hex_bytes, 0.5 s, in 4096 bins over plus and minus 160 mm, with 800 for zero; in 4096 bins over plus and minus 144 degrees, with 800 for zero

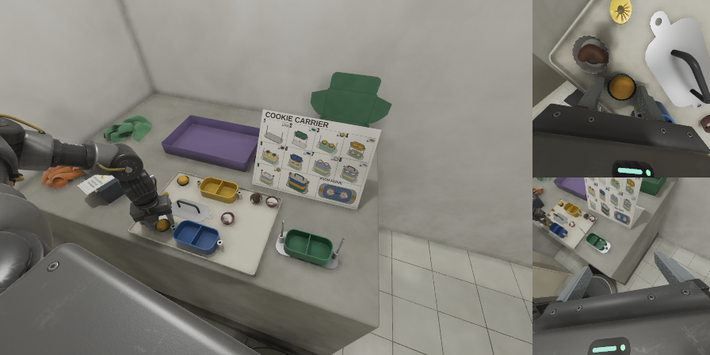R 447 283 132, -30 71 64, 90 0 43, 110. L -363 684 424, 0 100 0, 95 0 32, 58. Base. Camera 709, 0 73 69, 100 0 0

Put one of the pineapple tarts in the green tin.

8008008008008008000007F8801805800800800815800800800
